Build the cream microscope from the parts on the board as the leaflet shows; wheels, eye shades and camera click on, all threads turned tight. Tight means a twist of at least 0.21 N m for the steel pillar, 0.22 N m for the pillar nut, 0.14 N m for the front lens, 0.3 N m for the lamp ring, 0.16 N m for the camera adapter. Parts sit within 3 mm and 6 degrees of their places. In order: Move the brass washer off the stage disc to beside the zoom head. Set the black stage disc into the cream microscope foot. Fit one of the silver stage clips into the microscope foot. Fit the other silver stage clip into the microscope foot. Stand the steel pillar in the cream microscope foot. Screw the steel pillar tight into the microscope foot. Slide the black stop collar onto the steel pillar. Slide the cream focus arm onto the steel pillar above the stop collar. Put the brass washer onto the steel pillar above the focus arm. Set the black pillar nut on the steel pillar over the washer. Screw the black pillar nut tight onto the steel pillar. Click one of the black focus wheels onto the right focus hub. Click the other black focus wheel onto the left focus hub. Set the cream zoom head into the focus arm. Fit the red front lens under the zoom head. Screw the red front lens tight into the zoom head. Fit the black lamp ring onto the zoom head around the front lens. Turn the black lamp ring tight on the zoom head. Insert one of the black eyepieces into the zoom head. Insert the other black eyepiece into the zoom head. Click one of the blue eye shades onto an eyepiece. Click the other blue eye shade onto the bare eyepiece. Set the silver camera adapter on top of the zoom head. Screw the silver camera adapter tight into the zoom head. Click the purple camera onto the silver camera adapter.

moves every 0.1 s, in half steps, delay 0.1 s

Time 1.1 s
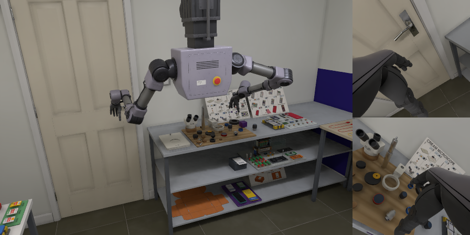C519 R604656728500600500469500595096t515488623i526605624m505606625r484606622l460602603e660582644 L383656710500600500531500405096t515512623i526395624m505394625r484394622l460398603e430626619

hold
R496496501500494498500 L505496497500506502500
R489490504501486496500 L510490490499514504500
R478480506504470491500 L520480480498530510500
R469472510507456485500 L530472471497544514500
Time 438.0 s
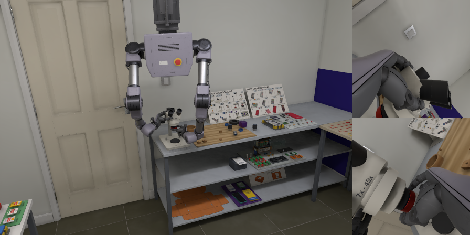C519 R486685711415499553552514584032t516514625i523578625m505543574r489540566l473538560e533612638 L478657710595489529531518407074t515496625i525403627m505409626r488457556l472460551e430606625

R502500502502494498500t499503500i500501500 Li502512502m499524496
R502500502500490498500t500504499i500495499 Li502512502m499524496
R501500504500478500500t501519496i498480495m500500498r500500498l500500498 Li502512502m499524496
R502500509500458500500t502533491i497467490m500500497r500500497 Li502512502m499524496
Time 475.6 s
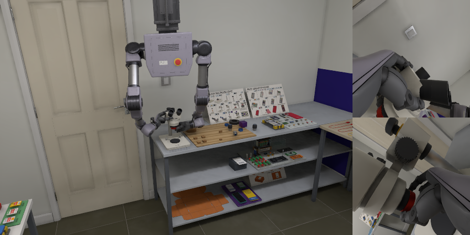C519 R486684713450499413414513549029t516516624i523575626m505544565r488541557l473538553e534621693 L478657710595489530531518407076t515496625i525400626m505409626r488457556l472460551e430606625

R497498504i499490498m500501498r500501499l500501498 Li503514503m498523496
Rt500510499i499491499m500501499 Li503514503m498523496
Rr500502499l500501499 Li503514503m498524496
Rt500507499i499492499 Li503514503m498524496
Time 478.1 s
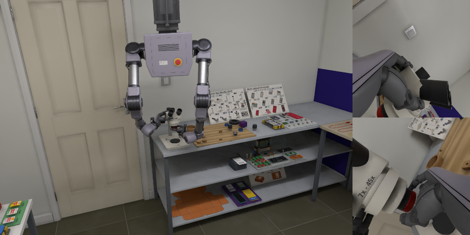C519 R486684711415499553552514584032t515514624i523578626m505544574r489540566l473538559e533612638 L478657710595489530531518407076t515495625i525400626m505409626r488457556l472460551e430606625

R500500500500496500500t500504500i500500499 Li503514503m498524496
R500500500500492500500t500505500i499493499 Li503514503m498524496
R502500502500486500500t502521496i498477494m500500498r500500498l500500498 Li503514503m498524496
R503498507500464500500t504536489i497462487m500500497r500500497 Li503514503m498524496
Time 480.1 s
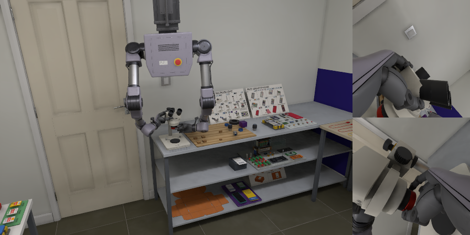C519 R486684713409499458458514590026t514519624i523575625m505545563r488542556l472540551e543620660 L478657710595489530531518407076t515495625i525400626m505409626r488457556l472460551e430606625

R500500502502498500500 Li503514503m498524496
R499500504502482502500 Li503514503m498524496
R496500507502462502500 Li503514503m498524496
R494500511502450500500 Li503514503m498524496
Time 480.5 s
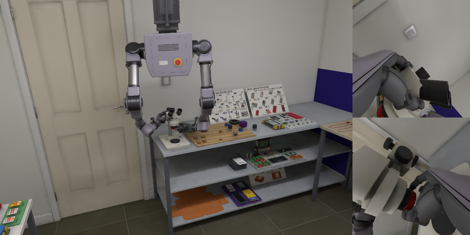C519 R486684713414499449450514585026t514519624i523575625m505545563r488542556l472540551e542622667 L478657710595489530531518407076t515495625i525400626m505409626r488457556l472460551e430606625

R494500509502452500500 Li503514503m498524496
R494500507502466500500 Li503514503m498524496
Li503514503m498524496
Rt507542484r500501500l500501500 Li503514503m498524496
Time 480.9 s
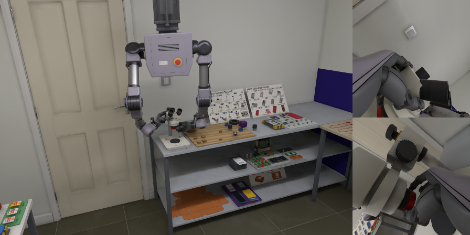C519 R486684713431499427428513568027t514518624i523575625m505545563r488542556l472540551e539622679 L478657710595489530531518407076t515495625i525400626m505409626r488457556l472460551e430606625

Li503514503m498524496
R500500502500498500500 Li503514503m498524496
R497500504500488500500 Li503514503m498524496
R495500505502474500500 Li503514503m498524496
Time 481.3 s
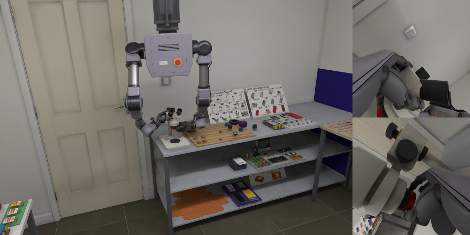C519 R486684713432499426427514567026t514519624i523575625m505545563r488543556l472540551e538622681 L478657710595489530531518407076t515495625i525400626m505409626r488457556l472460551e430606625

R495500505502468500500 Li503514503m498524496
R495500505500468500500 Li503514503m498524496
R495500503500478500500 Li503514503m498524496
R497498504 Li503514503m498524496
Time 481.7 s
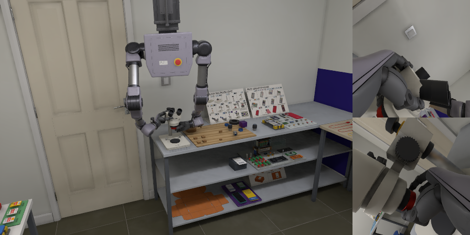C519 R486684713450499414414514550027t514518624i523574625m505545563r488543556l472540551e534621693 L478657710595489530531518407076t515495625i525400626m505409626r488457556l472460551e430606625

Li503514503m498524496
Li503514503m498524496
Rt505535489i497465488 Li503514503m498524496
Rt502514498i499486498 Li503514503m498524496
Rt500499500i500501500 Li503514503m498524496
R500500500500502502500 Li503514503m498524496
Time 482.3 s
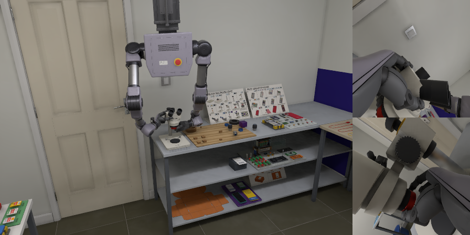C519 R486684713451499413414514549028t514517625i523575625m505545563r488543556l472540551e534621693 L478657710595489530531518407076t515495625i525400626m505409626r488457556l472460551e430606625

Ri500501500 Li503514503m498524496
R500500500500502500500t500501500i500501500 Li503514503m498524496
R500500500t500499500i500502500 Li503514503m498524496
Rt501495499i501506500m500499503r500499502l500499502 Li503514503m498524496
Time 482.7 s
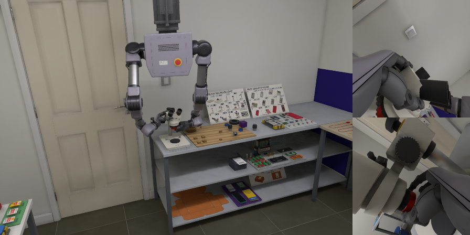C519 R486684713449499414414513550031t514515624i523577625m505545563r488543556l472540551e534621692 L478657710595489530531518407076t515495625i525400626m505409626r488457556l472460551e430606625

Rt501490499i501509500m500499507r500499505l500499504 Li503514503m498524496
Rt501493500m500498507r500499505l500499504 Li503514503m498524496
Rt500498500i500503500m500499507r500499505l500499505 Li503514503m498524496
R502500502m500500505r500499505l500499504 Lt503463495i501511502m499519497
